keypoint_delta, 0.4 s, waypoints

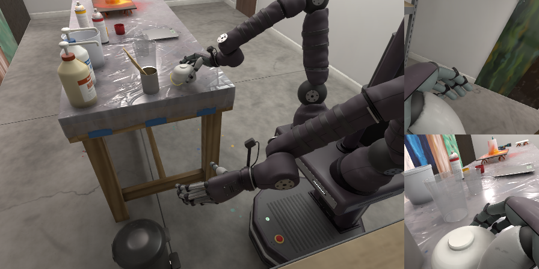R -83 587 1097, -77 61 -19, -34 -14 93, 99, tips 15 -17 140, 21 95 141, 4 100 141, -13 98 136, -28 95 121. L -15 604 497, -60 51 62, 73 2 69, 114, tips 15 24 137, 21 -109 141, 4 -109 140, -13 -110 136, -28 -111 118. Camera 1550, 0 66 75, 100 0 0

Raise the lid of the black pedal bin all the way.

R492467426521499493500501448t500506502i500496500m500498500r500498500l500500500 L485581550486503495499503482
